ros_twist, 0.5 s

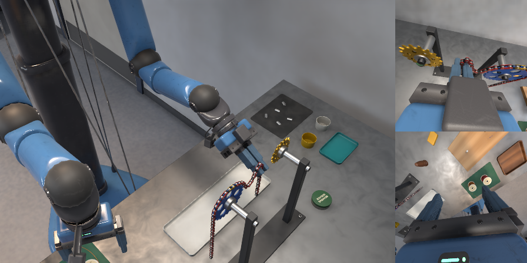R 678 -214 295, 2 0 -100, -38 -92 -1, 94. L 719 210 260, 87 10 -49, 12 -99 0, 8. Camera 1093 -289 1032, -54 43 -73, 63 78 0

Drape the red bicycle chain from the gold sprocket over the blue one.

right_twist: {linear: {x: 0.000, y: 0.000, z: 0.000}, angular: {x: 0.00, y: 0.00, z: 0.00}}
right_gripper: {position: 0.094}
left_twist: {linear: {x: 0.009, y: -0.075, z: -0.172}, angular: {x: 0.00, y: 0.00, z: 0.00}}
left_gripper: {position: 0.008}
